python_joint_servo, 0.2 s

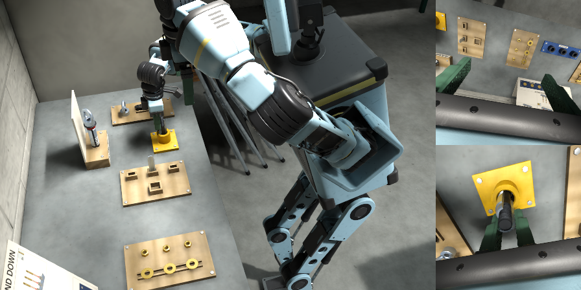R joints 100 55 -88 106 -97 85 -129, 474 -288 91, 3 0 -100, 0 100 0, 20. L joints 152 22 -89 75 -52 115 -118, 415 121 515, 0 -1 -100, 0 100 -1, 110. Torso joints 471. Base. Camera 522 1000 1109, -15 -73 -66, -97 22 -3
right.servo_j([1.739, 0.960, -1.541, 1.846, -1.691, 1.489, -2.252])
right.gripper.move(0.020)
left.servo_j([2.654, 0.387, -1.556, 1.311, -0.908, 2.009, -2.059])
left.gripper.move(0.110)
torso.move(0.471)
base.move(0.000, 0.000, 0.000)

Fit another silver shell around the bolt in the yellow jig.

right.servo_j([1.710, 0.956, -1.551, 1.838, -1.717, 1.460, -2.252])
right.gripper.move(0.014)
